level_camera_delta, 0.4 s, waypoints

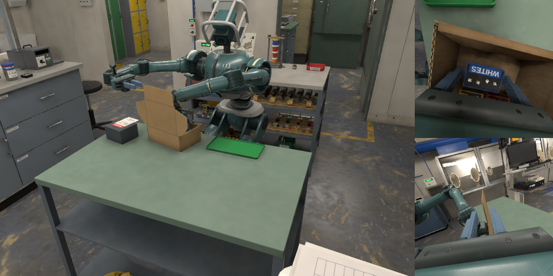R -338 430 1398, 77 1 -63, -63 4 -77, 28. L -141 686 1351, 19 97 -14, -62 1 -78, 91. Base. Camera 706, -1 45 89, 100 3 0

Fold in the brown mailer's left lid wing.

R531502480500500500474 L501446499500500500487 B500500500
